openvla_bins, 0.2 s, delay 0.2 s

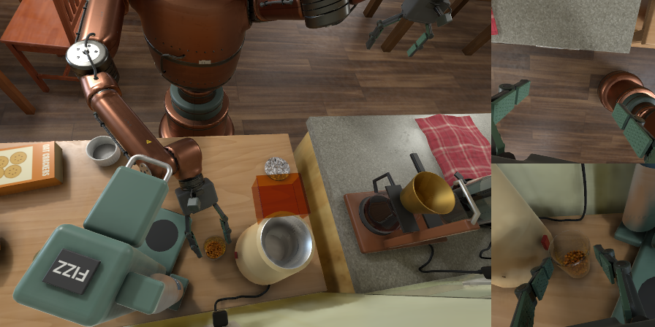R -93 224 710, 24 92 32, -88 34 -33, 76. L 474 -374 837, -16 44 88, -99 -11 -13, 138. Camera 797, 16 -44 -88

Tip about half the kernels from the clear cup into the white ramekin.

128 129 128 128 128 128 103 128 128 128 128 128 128 255
